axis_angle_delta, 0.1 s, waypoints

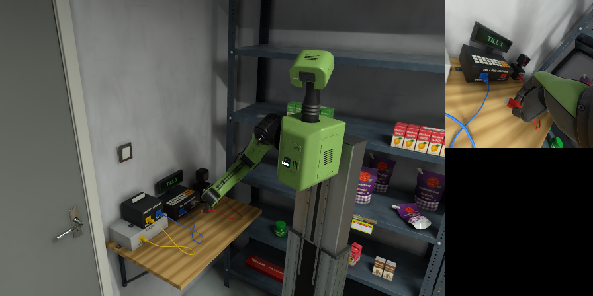R 155 -482 134, -13 -21 -97, -56 -79 25, 11, tips 16 37 123, 21 64 126, 4 61 125, -13 58 122. Base. Camera 979 694 1057, -57 -73 -38, -79 61 1

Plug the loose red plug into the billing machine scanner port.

position: 0.0 0.0 0.0; gripper: 0.0; thumb: 0.1 1.7 -0.7; index: -0.1 -1.4 -0.4; middle: 0.0 -0.5 -0.2; ring: 0.0 -0.1 0.0
base: 1.2 0.0 -3.5
